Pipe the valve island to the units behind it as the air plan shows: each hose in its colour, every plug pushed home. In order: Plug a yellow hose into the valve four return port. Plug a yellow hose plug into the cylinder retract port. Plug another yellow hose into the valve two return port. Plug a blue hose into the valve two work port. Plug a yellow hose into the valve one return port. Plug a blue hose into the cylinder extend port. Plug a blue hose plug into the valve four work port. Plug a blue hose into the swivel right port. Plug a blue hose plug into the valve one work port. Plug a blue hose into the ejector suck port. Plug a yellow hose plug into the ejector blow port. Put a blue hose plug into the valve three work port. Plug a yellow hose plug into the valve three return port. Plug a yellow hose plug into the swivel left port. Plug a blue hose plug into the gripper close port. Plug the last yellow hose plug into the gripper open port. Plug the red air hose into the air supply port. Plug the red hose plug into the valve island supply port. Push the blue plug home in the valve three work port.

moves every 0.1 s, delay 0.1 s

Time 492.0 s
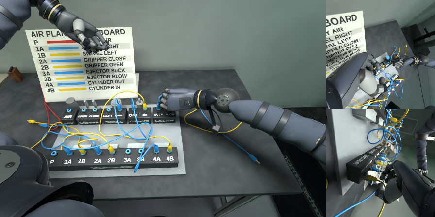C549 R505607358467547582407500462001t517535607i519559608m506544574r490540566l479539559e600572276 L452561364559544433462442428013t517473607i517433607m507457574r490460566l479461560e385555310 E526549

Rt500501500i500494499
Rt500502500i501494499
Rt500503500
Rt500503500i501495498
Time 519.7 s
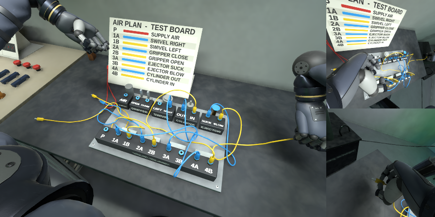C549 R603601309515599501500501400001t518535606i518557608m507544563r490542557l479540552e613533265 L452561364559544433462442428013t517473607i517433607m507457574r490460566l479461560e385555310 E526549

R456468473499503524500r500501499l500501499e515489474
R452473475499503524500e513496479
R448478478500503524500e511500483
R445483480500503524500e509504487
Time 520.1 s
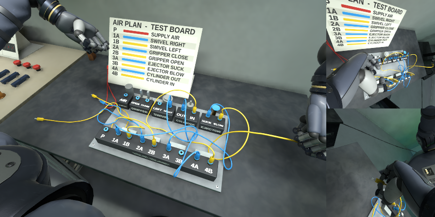C549 R582588298481598502496501400001t518535606i518557608m507545563r490543556l478542551e619527254 L452561364559544433462442428013t517473607i517433607m507457574r490460566l479461560e385555310 E526549

R443486484501502525500e507508493
R441490490501502525500e505512499
R440494497501503525500e502522508
R440498504501503526500e499527514
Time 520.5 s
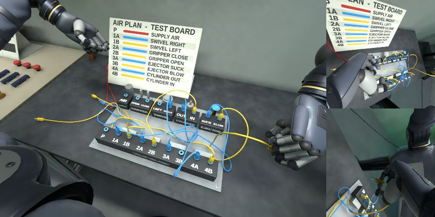C549 R556582292449586505493501400001t518535606i518557608m507545563r490543556l478542551e622529251 L452561364559544433462442428013t517473607i517433607m507457574r490460566l479461560e385555310 E526549

R440502512502503526500
R442507520502503525500
R445514525502503524500
R448523527503503522500
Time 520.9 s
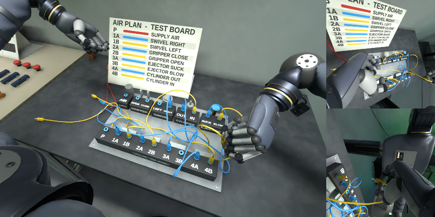C549 R530583298422562509489500401001t518535606i518557608m507545563r490543556l478542551e619541259 L452561364559544433462442428013t517473607i517433607m507457574r490460566l479461560e385555310 E526549

R457531524503502518500e481540523
R470539517502502513500e483537517 Le500500500
R482541510501502508500
R490538505
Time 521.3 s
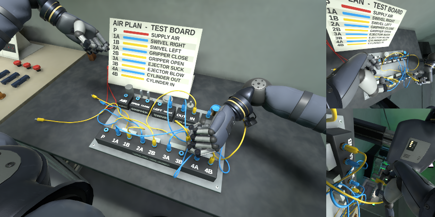C549 R514596306410543512487500401001t518535606i518557608m507545563r490543556l478542551e612557269 L452561364559544433462442428013t517473607i517433607m507457574r490460566l479461560e385554309 E526549

R495529503501501501500
R497521501501500501500t500512493i503487491
R498512500t500508496i502491494m500500499r500501499
Rt500506497i502492495
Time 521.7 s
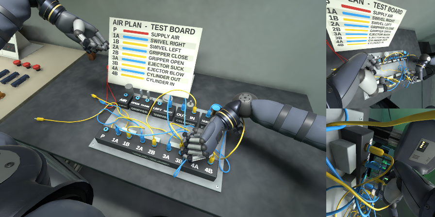C549 R512607308409540513486500401001t518535606i518557608m507545563r490543556l478542551e608566271 L452561364559544433462442428013t517473607i517433607m507457574r490460566l479461560e385555310 E526549

R500501500t501509496
Rt501509496
hold
hold
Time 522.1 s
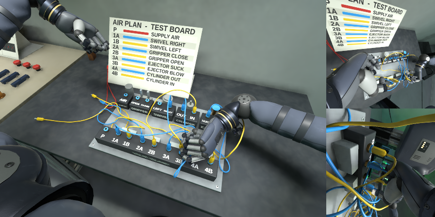C549 R511607308409540513486500401001t518535606i519557608m507545562r490543555l478542551e608567271 L452561364559544433462442428013t517473607i517433607m507457574r490460566l479461560e385555310 E526549

R500504501498500501500
R500507501497500502500
R500508501498500502500
R500505500
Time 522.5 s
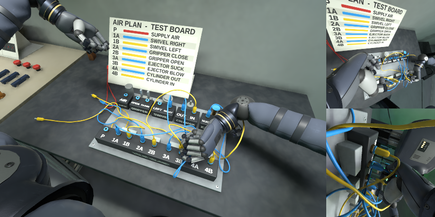C549 R511609308409539512486498401001t518535606i519557608m507545562r490543555l478542551e607568271 L452561364559544433462442428013t517473607i517433607m507457574r490460566l479461560e385555309 E526549

R500505500
R501506499
R502505499
R504503500t501510496i501490495m500500501r500500501
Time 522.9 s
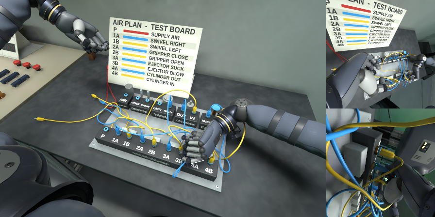C549 R511611308408538512486497401001t517535606i519557608m507545562r490543555l478542551e607570271 L452561364559544433462442428013t517473607i517433607m507457574r490460566l479461560e385555310 E526549

Rt502512494i502488493
R503502500t502513493i502487492
Rt502515491i503485490
Rt503517490i504483489
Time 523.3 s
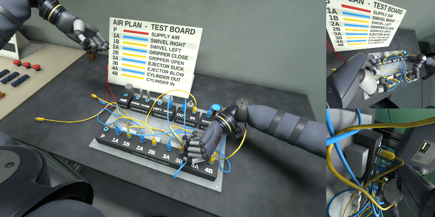C549 R512611308408538512486497401001t517535606i519557608m507545563r490543556l478542551e607570271 L452561364559544433462442428013t517473607i517433607m507457574r490460566l479461560e385555310 E526549

Rt503519489i503482488
R502502500500500499500
R501503499499500493500i504482487
R501504500498500486500i504481487
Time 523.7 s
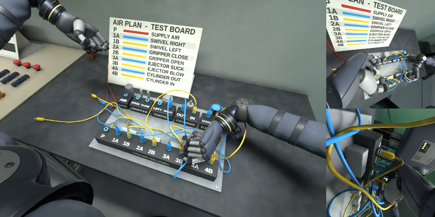C549 R512612308409540511486497401000t516536606i519557609m507545563r490543556l478542551e607570271 L452561364559544433462442428013t517473607i517433607m507457574r490460566l479461560e385555310 E526549

R501505500498500483500
R502507500498500482500
R502509500498500484500
R502511501498500487500
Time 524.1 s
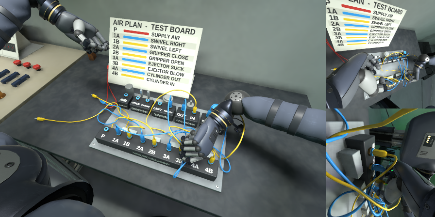C549 R512613308421560510486498401000t514536606i518558610m507545563r490543556l478542551e605562275 L452561364559544433462442428013t517473607i517433607m507457574r490460566l479461560e385555310 E526549

R502513501498500492500
R503513501
R502513501
hold
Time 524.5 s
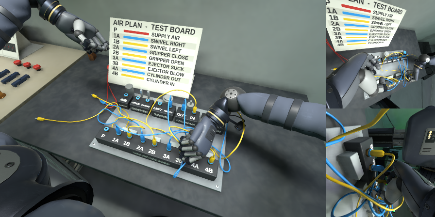C549 R513615309426567509486497401000t512537605i518558610m507545563r490543556l478542551e602558278 L452561364559544433462442428013t517473607i517433607m507457574r490460566l479461560e385555310 E526549

R502510501
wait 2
R502507501t507516492i504482488m500500501l500500501
R502504501t506508497i502490493m500499505r500499502e499497501
R502502501t505498501i500501497m500501507r500499505l501498505
R501500501t505494502i500505498m500499509r500498505l501498508
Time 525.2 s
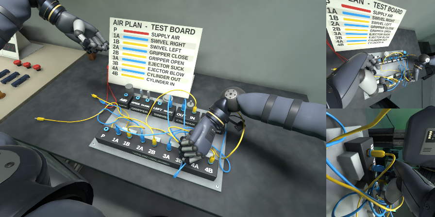C549 R513615308427567509486497401000t513537605i518558610m507545564r490543557l478542551e602557278 L452561364559544433462442428013t517473607i517433607m507457574r490460566l479461560e385555310 E526549

R500492500502500500500t504494502m500498505r500499505
R497483499t502496501i500504500m500499504r500499504l500499504
R497483499502500499500t500499500r500499505
R497487499r500500503
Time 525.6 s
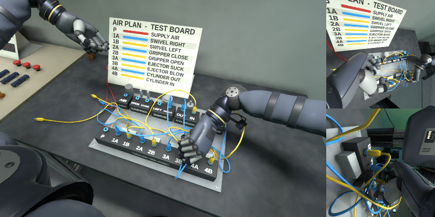C549 R512612308427567510486499401007t518531607i518563608m507543573r490541563l479539559e602555277 L452561364559544433462442428013t517473607i517433607m507457574r490460566l479461560e385555309 E526549

R499493500i499499500r500500502
Ri500499500
hold
R500500499i500499500
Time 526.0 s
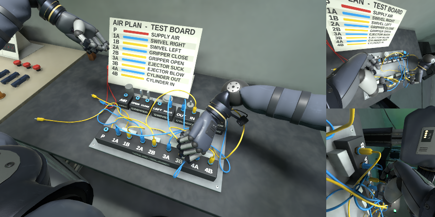C549 R512608308427568510486500401007t518531607i518563608m507544574r490541566l478539560e602553277 L452561364559544433462442428013t517473607i517433607m507457574r490460566l479461560e385555309 E526549

Rt500504500i500496500
Rt500505500i500495500
Ri501495500
Ri501495500
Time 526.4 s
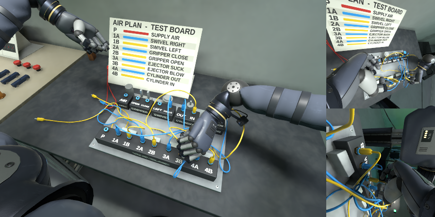C549 R512608308427568510486500401003t518534607i518560608m507544574r490541566l478539560e603553277 L452561364559544433462442428013t517473607i517433607m507457574r490460566l479461560e385555309 E526549

Ri501495500
Rt500501500i500495500
Rt500502500i500495500
Rt500503499i501495499
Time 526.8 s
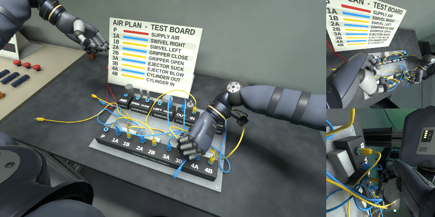C549 R512608308427568510486500401000t518536607i519554608m507544574r490541566l478539560e602553277 L452561364559544433462442428013t517473607i517433607m507457574r490460566l479461560e385555309 E526549

Rt500504500i501495499
Rt500505499i500500499
Rt500504497i500496497r500500499
Rt501511493i502489493m500500498r500500497l501501498
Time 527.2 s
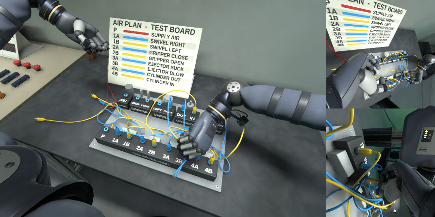C549 R512608308427568510486500401000t518538608i519552609m507544574r490541566l478539560e603553277 L452561364559544433462442428013t517473607i517433607m507457574r490460566l479461560e385555309 E526549

R500501500t502516489i504483489m500500497
R500503500t502512493i503488493m500500497r500500497l501501497
R500506500t501511494i502490494m500500497r500500497
R500509500t502513492i503488492m500500497l500500498
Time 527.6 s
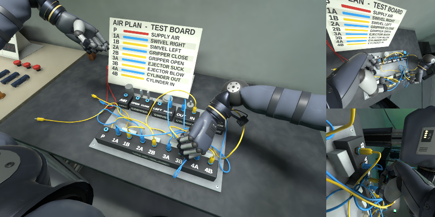C549 R512609308427568510486500401000t518538607i519551608m507544571r490541563l479540557e603553277 L452561364559544433462442428013t517473607i517433607m507457574r490460566l479461560e385555309 E526549

R500512500t502515491i503486491m500500497r500500497l500500498
R500514500500500500500t502516490i503485490m500500497l500500498
R500513500t503518489i504484489m500500497r500500497l500501498
R500514500t503518488i504483488m500500497l500501498
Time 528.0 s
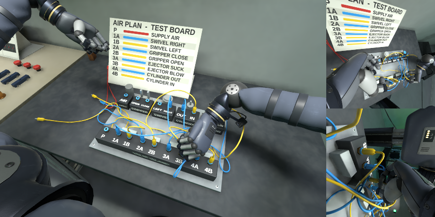C549 R511610308427567511486500401000t518538606i519551607m507544567r490541560l479540554e602554278 L452561364559544433462442428013t517473607i517433607m507457574r490460566l479461560e385555310 E526549

R501515501i504483489m500500497r500501497l500501498
R501515501t503518489l500501498
R501515501m500501498
Rr499501499
hold
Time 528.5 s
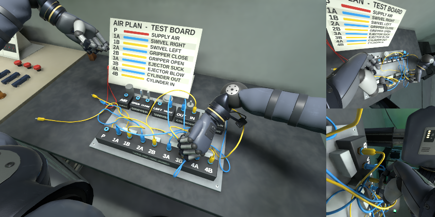C548 R512611309427568511486501401000t518538605i519551606m507545563r490542556l478542551e603554278 L452561364559544433462442428013t517473607i517433607m507457574r490460566l479461560e385555310 E526549

hold
R501510501
R501506501
R500504501
R500502501r500501499
hold
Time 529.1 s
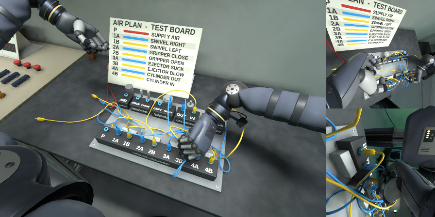C549 R512610308428568511486500401000t518538605i519551607m507545563r490542556l478542551e602554278 L452561364559544433462442428013t517473607i517433607m507457574r490460566l479461560e385555310 E526549

hold
R500500500500500500500
hold
hold
hold
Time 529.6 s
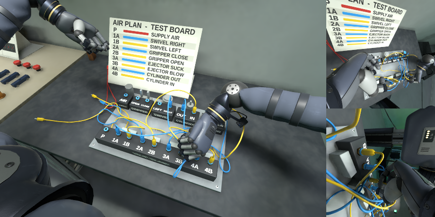C549 R512610308428568511486500401000t518538606i519551607m507545563r490543556l478542551e602554277 L452561364559544433462442428013t517473607i517433607m507457574r490460566l479461560e385555309 E526549

L501499500498498502500
R500500501t502514492i503489492m500500502r500500502l500500501 L501499501495496504500
R504495500t500502497i500502497m500498504r500497503 L502502503491494506500
R507488499t500492500i499513500m499500507r500498506l501498504 L503507504488491509500
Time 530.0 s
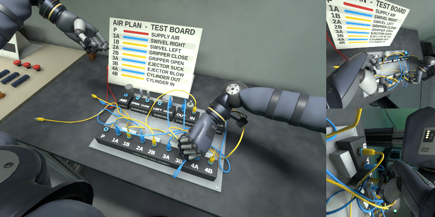C549 R512610308427568511486500401000t518538606i519551607m507545564r490543557l478542552e603554277 L453561364560543433467437430013t517473607i517433607m507457574r490460566l479461560e386555310 E526549

R510477499499502500500t499488501i498515500m499499509r500498508l501497507 L504510504485488512500
R513466498499504499500t499488503i498514502 L504512503482485514500
R512456497498507498500t500495501i499505501m500499504r500500504 L504513504482483515500
R511449498496510496500t500499499m500500502l500500502 L504515504482483516500
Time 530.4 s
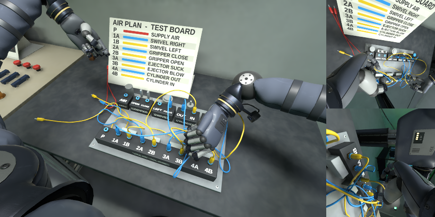C549 R516599308429569513481499402013t517527608i517567608m506543573r490540565l479539558e606549274 L454565366566539435493418443013t517473607i517433607m507457574r490460566l479461560e389556314 E526549

R515449499494516495500 L502517504483482517500
R521453498492521494500e518464472 L501519504484482518500
R528465497489524494500 L500518503486481519500
R533478497488525494500 L500517503487481520500
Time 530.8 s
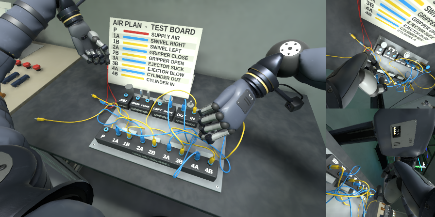C549 R524578307439576523456493410013t517527606i517567608m506543574r490540566l478539560e613534265 L455573368572541444527409468013t517473607i517433607m507457574r490460566l479461560e393557318 E526549

R537489498488526495500 L498516503488481520500
R538494499487526496500 L497517503489481520500e506494506
R537497499486526498500 L495517503491480521500e504487505
R537497499487526499500 L493516503492480522500e504484505
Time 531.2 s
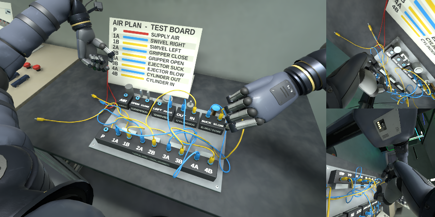C549 R541573307455585528425481437013t517527606i517567608m506543574r490540566l478539560e622527249 L454581370572555457559419496013t517473607i517433607m507457574r490460566l479461560e396556322 E526549

R537497499487526501500e507497480 L492516502494480522500e505484505
R538497499487526502500e511499466 L491517502496480523500e505485504
R538497499487526503500 L490517503498481523500e506487504
R537498499488524504500 L488516504500481523500e507490505
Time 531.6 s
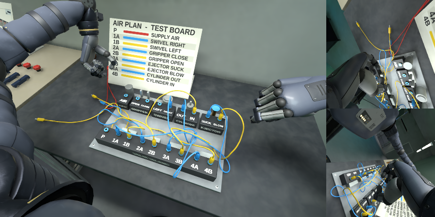C549 R557573306464590526408471475013t517527606i517567608m506543574r490540566l478539560e628526235 L450589372561574473579444523013t517473607i517433607m507457574r490460566l479461560e398549324 E526549

R534500499490522505500 L487517503502481523500e506491504
R530503499491519505500 L486518503503481523500e507493505
R526506499493516505500 L485518504505481523500e507497505
R523509500495512504500 L484518505507481523500e508497506
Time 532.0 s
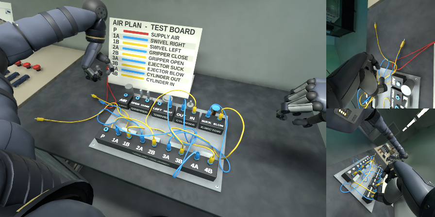C549 R571573306465591523408462509013t517527606i517567608m506543574r490540566l478539560e631528222 L443597375538592490584471546013t517473607i517433607m507457574r490460566l479461560e401546326 E526549

R517509500496509503500 L484519505508482523500e508494505
R511507500498506502500 L483518505510483523500e510490506
R506504499499503501500 L482519504511483522500e510493506
L482519504512484521500
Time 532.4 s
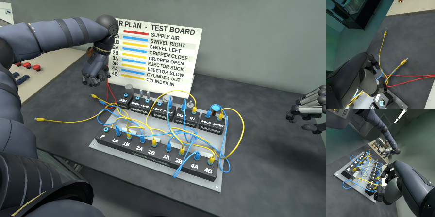C549 R578576306464590523412459522013t517527606i517567608m506543574r490540566l478539560e633531217 L435605377504600508575491565013t517473607i517433607m507457574r490460566l479461560e405543328 E526549

L484520504511486520500
L487521504509488517500
L491524503507491512500
L494525501504495507500
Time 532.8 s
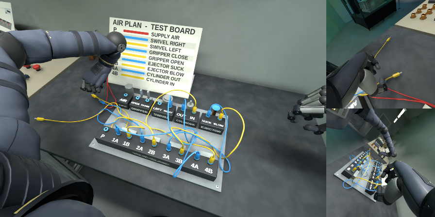C549 R578576306464590523412459523013t517527606i517567608m506543574r490540566l478539560e633532216 L427614379475595521562499578013t517473607i517433607m507457574r490460566l479461560e409544331 E526549

L497521500502498503500
L500514500
L500507500
R500500500
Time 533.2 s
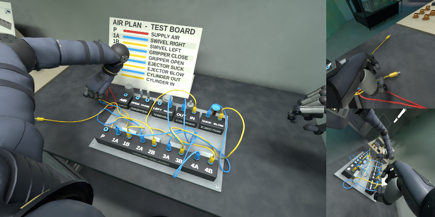C549 R578576306464590523412459523013t517527606i517567608m506543574r490540566l478539560e633532216 L426622380470593523560500580013t517473607i517433607m507457574r490460566l479461560e412548333 E526549

hold
hold
L496503503500501500500
L492508506500502500500
L488512509500503500500
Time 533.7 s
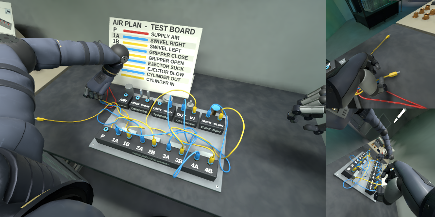C549 R578576306464590523412459522013t517527606i517567608m506543574r490540566l478539560e633532216 L425622380470593523560500580013t517473607i517433607m507457574r490460566l479461560e412548333 E526549

L487513510500504500500
L489514508
L492515506500502500500
L496514503
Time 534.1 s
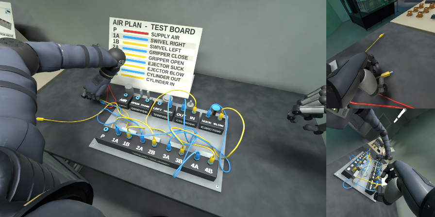C549 R578576306464590523412459522013t517527606i517567608m506543574r490540566l478539560e633532216 L420628384471593524564500577013t517473607i517433607m507457574r490460566l479461560e413551333 E526549

R500500500 L499512501
L500509500
L500506500
L500503500
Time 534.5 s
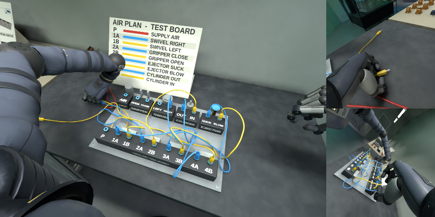C549 R578576306464590523412459523013t517527606i517567608m506543574r490540566l478539560e633532216 L419633385471593524564500577013t517473607i517433607m507457574r490460566l479461560e414553334 E526549

hold
hold
L500501500t500495500i500505500
hold
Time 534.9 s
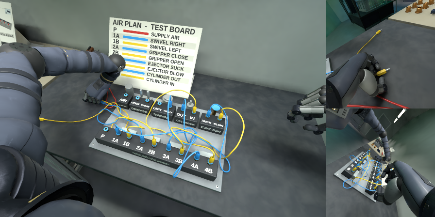C549 R578576306464590523412459522013t517527606i517567608m506543574r490540566l478539560e633532216 L419634385472593524564500576013t517473607i517433607m507457574r490460566l479461560e414554334 E526549

L500502499
Lt500498500i500505500
Li501505500
Lt500498500i501505500
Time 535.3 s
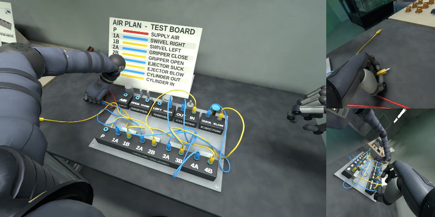C549 R578576306464590523412459522013t517527606i517567608m506543574r490540566l478539560e633532216 L419634385472593524564500576005t518468606i518440608m507457574r490460566l479461560e414554334 E526549

Li500501500
Lt500494497i501506497m500500499r500500499l500500499
Lt501487493i502513492m500500497r500500497l500500497
Lt502482490i504518489
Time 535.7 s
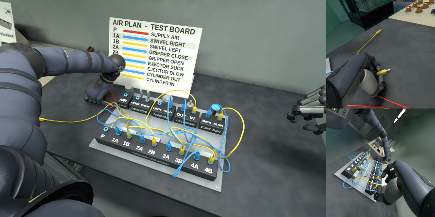C549 R578576306464590523412459522013t517527606i517567608m506543574r490540566l478539560e633532216 L419634385472593524564500576002t518467606i519442607m507457574r490460565l479461559e414554334 E526549

Lm500500497r500500497l501500497
Li500515491m500500497r500500497
Lt503482491m500500497l501499498
Lt503482490i504516490m500500497r500500497l500500498
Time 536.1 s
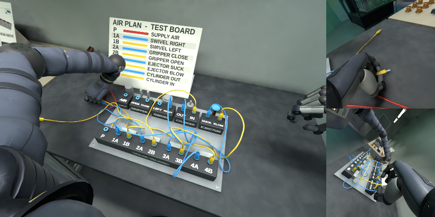C549 R578576306464590523412459522013t517527606i517567608m506543574r490540566l478539560e633532216 L419634385472593524564500577000t517465606i519444607m507457569r490460561l479461556e414554334 E526549

L500500500m500500497l500500498
L500498500
L500495500t502484491i503515491m500500497r500499498l500499498
L500492500t502488494i502511494m500500497r500499498l500499498
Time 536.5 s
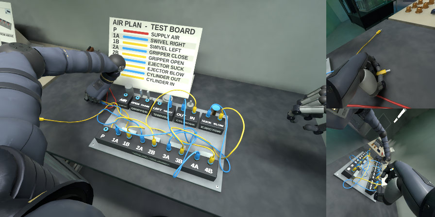C549 R578576306464590523412459522013t517527606i517567608m506543574r490540566l478539560e633532216 L419634385472593524564500576000t517465606i519444607m507457566r490460559l479460553e414554334 E526549

L499490501500498500500t501492496i501508496r500499498l500499498
L499489501500494500500t502492496m500499498r500499498
L498486501501489499500i499508496l500499499
L497482502502484499500m500498499r500498499
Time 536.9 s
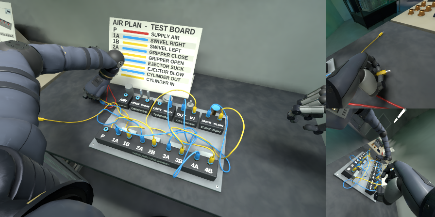C549 R578576306464590523412459522013t517527606i517567608m506543574r490540566l478539560e633532216 L419629385470593522560500580001t516466606i519444607m507456563r490459556l478459551e414552334 E526549

L490477504504479498500
L483474507505475496500
L470475510508473493500
L455480514511474492500t502490495i502509496
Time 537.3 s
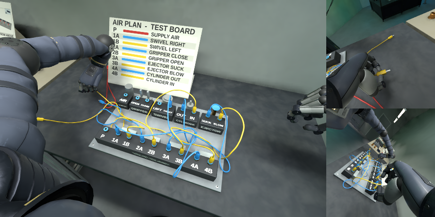C549 R578576306464590523412459522013t517527606i517567608m506543574r490540566l478539560e633532216 L413619387468593518530492595002t517466607i519444607m507454562r490457556l478458551e413550334 E526549

L445484516514476491500t502488494i502511495
L443485516516479491500t502486492i502512493
L459477507517482490500t502485491i502514492
L486465493518485488500t503483490i502515491
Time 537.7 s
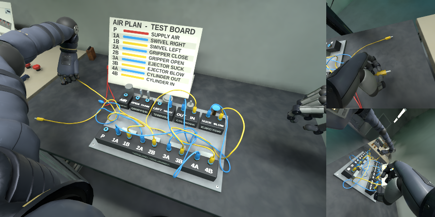C549 R578576306464590523412459523013t517527606i517567608m506543574r490540566l478539560e633532216 L391612394473592528494470595001t516466606i520444607m507454562r490457556l478458551e407549330 E526549

L512458481517488488500t504484491i501514491
L529458474514492489500t504487493i501511493
L539461471510496490500t505485492i502513492
L544464471508498490500t504484491i502515491
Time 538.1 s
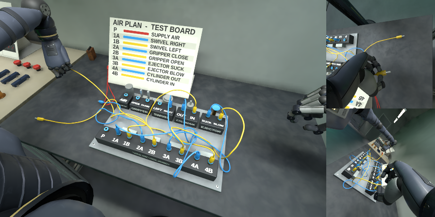C549 R578576306464590523412459522013t517527606i517567608m506543574r490540566l478539560e633532217 L398594387483588545473452583001t515465606i519445607m507454562r490457556l478458551e389547314 E526549

L546467470507499489500t504482489i503516489
L546470468506500489500
L546473467504501488500
L547476466503501486500
